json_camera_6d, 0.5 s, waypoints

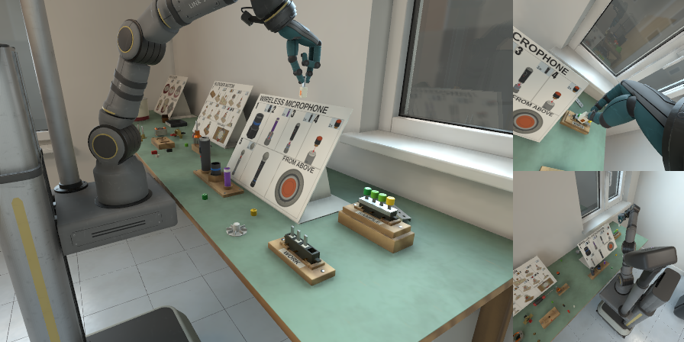R 101 -195 675, 7 93 35, 95 -17 25, 0, tips 13 33 104, 14 45 106, 5 37 56. Base. Camera 379, -1 -94 -33
{"arm": {"position": [0.101, -0.195, 0.675], "rotation": [-0.288, -0.319, 0.903, 0.955, -0.167, 0.245], "gripper": 0.000, "thumb": [0.013, 0.033, 0.104], "index": [0.014, 0.045, 0.106], "middle": [0.005, 0.037, 0.056]}, "base": [0.000, 0.000, 0.000]}

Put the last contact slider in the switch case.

{"arm": {"position": [0.101, -0.020, 0.590], "rotation": [-0.403, -0.304, 0.863, 0.913, -0.204, 0.354], "gripper": 0.000, "thumb": [0.014, 0.038, 0.102], "index": [0.015, 0.039, 0.103], "middle": [0.005, 0.037, 0.056]}, "base": [0.000, 0.000, 0.000]}
